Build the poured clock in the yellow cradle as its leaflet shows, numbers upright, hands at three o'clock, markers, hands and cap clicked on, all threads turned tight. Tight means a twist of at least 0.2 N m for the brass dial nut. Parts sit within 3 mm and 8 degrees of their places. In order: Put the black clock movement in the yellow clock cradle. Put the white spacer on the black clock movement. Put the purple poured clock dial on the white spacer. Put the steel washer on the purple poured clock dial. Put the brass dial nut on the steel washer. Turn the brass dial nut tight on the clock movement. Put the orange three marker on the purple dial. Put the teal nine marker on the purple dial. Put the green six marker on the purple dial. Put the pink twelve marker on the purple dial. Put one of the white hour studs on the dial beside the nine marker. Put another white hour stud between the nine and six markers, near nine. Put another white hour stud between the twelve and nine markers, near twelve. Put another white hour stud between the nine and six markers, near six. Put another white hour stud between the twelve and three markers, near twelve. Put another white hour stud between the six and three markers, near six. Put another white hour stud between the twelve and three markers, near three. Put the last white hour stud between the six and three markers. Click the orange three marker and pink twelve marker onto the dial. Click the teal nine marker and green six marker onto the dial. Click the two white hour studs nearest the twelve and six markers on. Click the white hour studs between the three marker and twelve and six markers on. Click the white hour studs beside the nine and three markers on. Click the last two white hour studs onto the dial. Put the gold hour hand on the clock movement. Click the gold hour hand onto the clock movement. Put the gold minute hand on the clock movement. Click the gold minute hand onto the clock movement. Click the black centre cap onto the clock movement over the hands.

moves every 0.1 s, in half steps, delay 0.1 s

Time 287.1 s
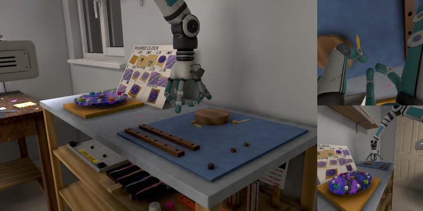C514 R517553462496600497417499556023t500480633i613463629m512516633r489516632l387464629e460416431

R431524438492500511500
R449532453492500509500
R472532473495500507500
R492526489497500504500
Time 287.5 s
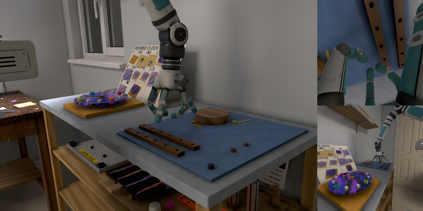C514 R504559450489599491417496556023t500480633i613463629m512516633r489516632l387464629e459413429

R501514496
hold
hold
R498508500
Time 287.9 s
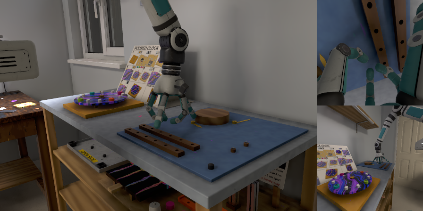C514 R504562450488599490417495556023t500480633i613463629m512516633r489516632l387464629e461415429

R498516500
R498514498
R500508498
R498504498
